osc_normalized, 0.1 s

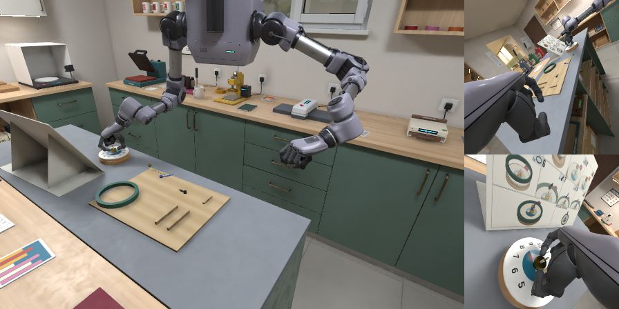R 335 -412 921, -1 0 -100, 50 -86 0, 17, tips 15 23 108, 23 66 109, 5 44 63, -12 42 56, -28 40 51. L 379 381 1023, 14 -31 -94, -40 85 -34, 10, tips 15 -29 108, 22 -64 109, 5 -44 74, -11 -40 66, -27 -38 59. Base. Camera 1157 434 1453, -84 -28 -46, -33 94 2

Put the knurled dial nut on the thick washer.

[0.003, -0.001, 0.004, 0.005, 0.012, 0.322, 0.59, -0.006, 0.010, 0.000, -0.005, -0.009, 0.004, 0.000, 0.011, 0.011, 0.000, -0.003, 0.010, 0.000, -0.002, 0.010, 0.000, 0.000, 0.000, 0.000, 0.000, 0.000, 0.79, 0.000, 0.000, 0.000, 0.000, 0.000, 0.000, 0.000, 0.000, 0.000, 0.000, 0.000, 0.000, 0.000, 0.000, 0.000, 0.000, 0.000, 0.000]
